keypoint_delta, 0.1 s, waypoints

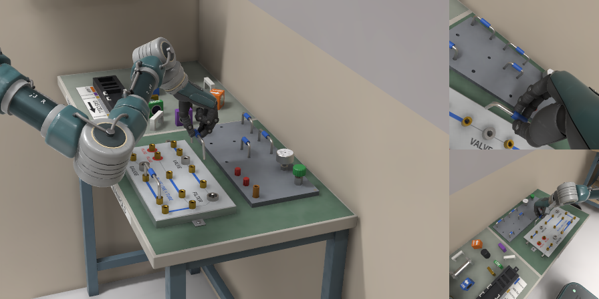R -45 745 1559, 0 100 0, 93 0 37, 7, tips 15 34 124, 23 56 125, 6 56 125, -10 42 56, -22 41 51. Base. Camera 840, 1 45 89, 100 -2 0

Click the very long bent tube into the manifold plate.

R479500450509501503496501498t501514495i499494498m500493497r500500500l501499501 B500499500
